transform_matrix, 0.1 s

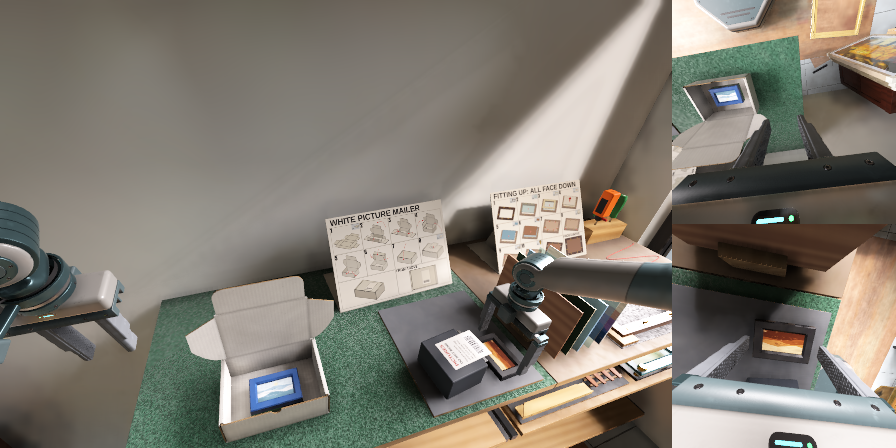R 504 -594 56, 0 0 -100, -100 -2 0, 127. L 548 234 330, 26 0 -97, 1 100 0, 50. Base. Camera 140 -27 762, 81 -24 -53, -29 -96 0
right matrix: 0.024 -1.000 0.000 0.504 -1.000 -0.024 0.001 -0.594 -0.001 0.000 -1.000 0.056; gripper: 0.127
left matrix: -0.965 0.015 0.261 0.548 0.015 1.000 -0.001 0.234 -0.261 0.003 -0.965 0.330; gripper: 0.050
base: 0.000 0.000 0.000

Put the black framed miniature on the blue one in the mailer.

right matrix: 0.028 -1.000 -0.001 0.507 -1.000 -0.028 0.001 -0.593 -0.001 0.001 -1.000 0.038
left matrix: -0.965 0.015 0.260 0.548 0.015 1.000 -0.002 0.234 -0.260 0.002 -0.966 0.330
